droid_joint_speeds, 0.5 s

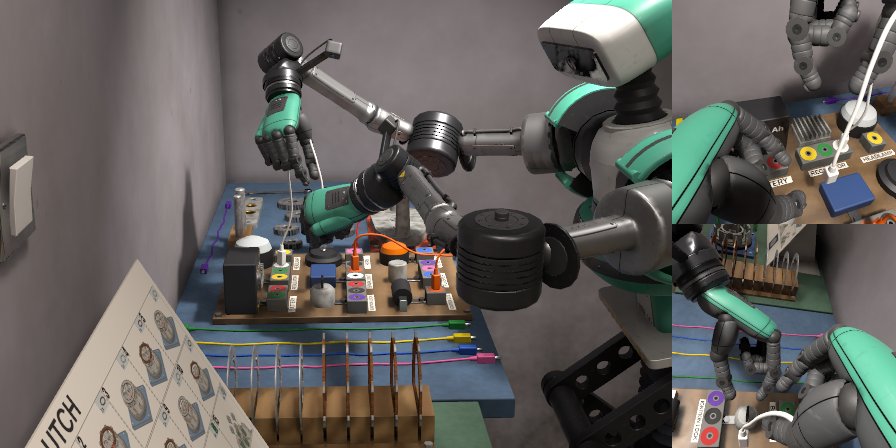R joints 88 29 -38 67 99 -106 -21, 548 -139 212, -36 13 -93, 34 94 0, 11, tips 15 28 124, 15 65 125, 7 44 74, -10 40 66, -21 39 60. L joints 98 34 -85 114 48 -54 106, 520 -96 129, 4 -66 -75, -100 0 -6, 13, tips 15 -27 125, 15 -67 125, 6 -44 75, -10 -40 66, -22 -39 60. Torso joints 191. Base. Camera 495 1373 591, 1 -96 -29, -100 0 -2

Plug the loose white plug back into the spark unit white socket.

[0.00, 0.00, 0.00, 0.00, 0.00, 0.00, 0.00, 0.89, 0.000, 0.000, 0.000, 0.000, 0.000, 0.000, 0.000, 0.000, 0.000, 0.000, 0.000, 0.000, 0.000, 0.000, 0.000, -0.06, -0.07, -0.01, 0.01, -0.18, -0.10, 0.19, 0.86, 0.000, 0.000, 0.000, 0.000, 0.000, 0.000, 0.000, 0.000, 0.000, 0.000, 0.000, 0.000, 0.000, 0.000, 0.000, 0.000, 0.000, 0.000, 0.000]
